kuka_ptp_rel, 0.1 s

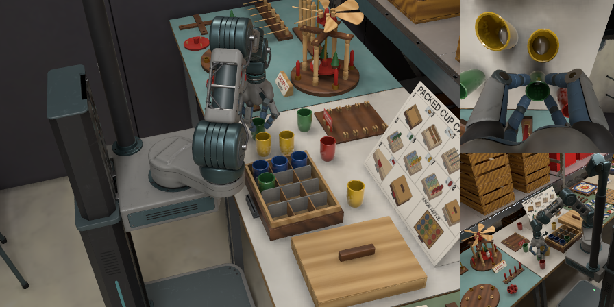R joints 50 -112 35 97 0 48 -74, 359 244 70, 0 0 -100, -73 69 1, 45, tips 0 -31 158, 33 0 157, 0 33 158, -32 0 157. Torso joints 589. Base. Camera -5 -1197 1142, 14 77 -63, 97 -24 -7

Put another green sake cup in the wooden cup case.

PTP_REL {A1 -0.12, A2 0.10, A3 -0.92, A4 -0.03, A5 -0.01, A6 0.93, A7 0.03}
GRIP(45.8)
SET_thumb({thumb_x 0.0, thumb_y -1.9, thumb_z -0.8})
SET_index({index_x -1.1, index_y 0.0, index_z 0.0})
SET_middle({middle_x 0.0, middle_y 2.3, middle_z 0.1})
SET_ring({ring_x 1.5, ring_y 0.0, ring_z 0.0})
